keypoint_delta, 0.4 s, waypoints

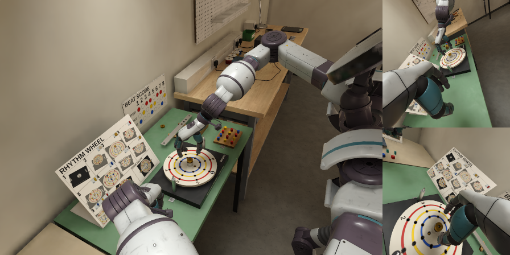R -36 783 871, 0 100 1, -99 0 -12, 50, tips 21 18 155, 32 101 157, 8 75 145. L -145 708 482, -1 100 0, -5 0 -100, 42, tips 22 -27 153, 34 -89 154, 9 -89 154. Base. Camera 923, -2 60 80, 100 4 0

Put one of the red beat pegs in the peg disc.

R500500500535500504465501496t500468496i490529496m501479450 L500500500t500500500i500500500m500499500 B500500500
